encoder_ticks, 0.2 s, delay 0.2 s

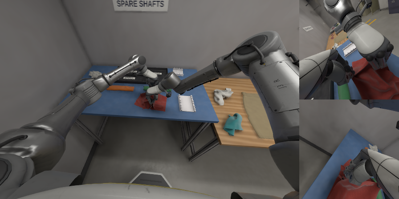R joints 96 33 -128 90 9 14 81, 606 37 74, 0 3 -100, 9 100 3, 0, tips 18 47 131, 26 52 135, 5 46 133, -11 51 132. L joints 63 29 -47 72 91 -72 -46, 720 37 113, 0 -4 -100, 0 100 -4, 0, tips 18 -47 132, 26 -53 135, 6 -44 131, -11 -51 131. Torso joints 833. Base. Head 5 48. Camera 137 7 630, 66 6 -75, 9 -100 0
3145,2424,594,3068,2155,2208,2964,0,18,47,131,26,52,135,5,46,133,-11,51,132,2765,2374,1510,2872,3079,1231,1523,0,18,-47,132,26,-53,135,6,-44,131,-11,-51,131,833,0,0,2048,2105,2594

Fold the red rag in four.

3123,2411,596,3031,2155,2226,2947,0,21,75,116,19,30,124,5,40,128,-11,51,132,2768,2375,1512,2874,3080,1228,1527,0,21,-76,115,19,-30,123,5,-40,128,-11,-51,131,834,0,0,2048,2105,2594
